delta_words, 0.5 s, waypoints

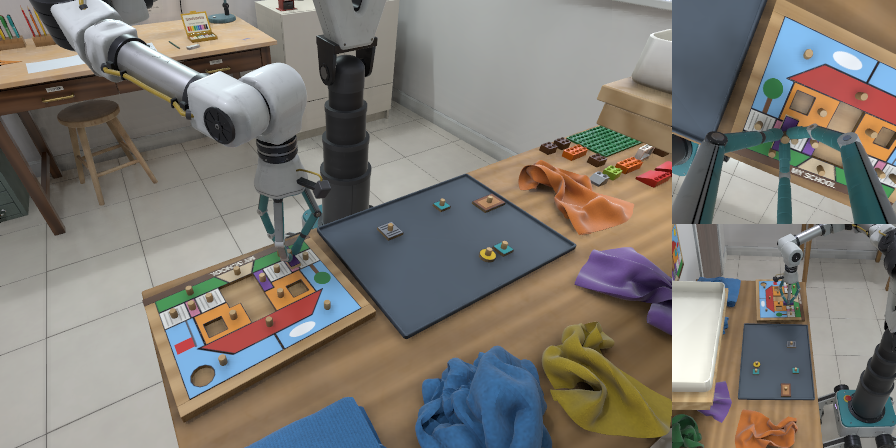R -90 499 526, 0 100 1, -90 0 -43, 6, tips 0 -8 198, 9 5 199, -9 6 199. Base. Camera 1288, -1 64 77, 100 1 0

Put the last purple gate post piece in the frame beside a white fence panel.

R left 101 down 12 near 59 tipnear 1 close 3t500512495i482490492m518490492 B500500500
